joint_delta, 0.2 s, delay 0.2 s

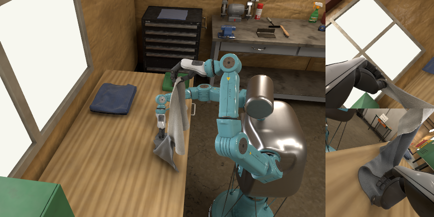R joints 90 28 -80 53 115 -76 -77, 612 -161 836, 1 1 -100, -10 100 1, 28, tips 15 26 123, 21 69 124, 4 69 124. L joints 148 21 -60 74 68 -97 42, 511 111 1432, 53 -8 -85, -84 12 -53, 0, tips 17 -41 124, 22 -55 125, 5 -56 125. Torso joints 209. Base. Camera 447 947 1979, 11 -76 -64, -99 -15 1

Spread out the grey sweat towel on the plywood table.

R497498498494498500497482t501516496i499491499m500495499 L501499500497500501499500t503464479i497525487m500512494 B500500500
